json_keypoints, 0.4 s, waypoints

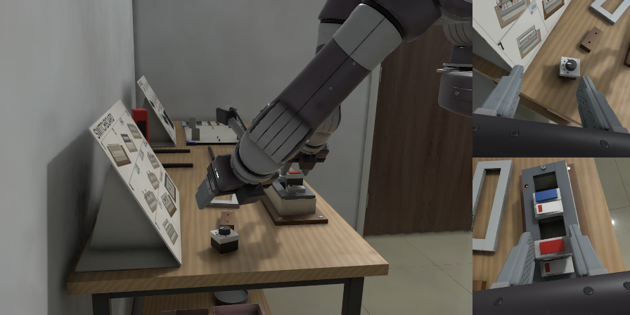R 398 -326 112, 3 -71 -70, -100 -2 -1, 44. L 609 -28 151, 26 -72 -65, -94 -35 1, 67. Base. Camera 678 658 398, -13 -96 -25, -99 13 2
{"right": {"points": [395.1, -240.8, 196.4, 430.1, -325.1, 112.3, 366.5, -326.6, 111.4]}, "left": {"points": [577.7, 58.5, 229.0, 568.4, -42.6, 151.8, 649.7, -12.5, 151.1]}, "base": [0.0, 0.0, 0.000]}

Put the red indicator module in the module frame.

{"right": {"points": [395.0, -240.9, 188.5, 424.4, -325.2, 104.2, 372.3, -326.5, 103.4]}, "left": {"points": [577.8, 58.7, 228.9, 568.5, -42.4, 151.7, 649.7, -12.3, 151.0]}, "base": [0.0, 0.2, 0.000]}
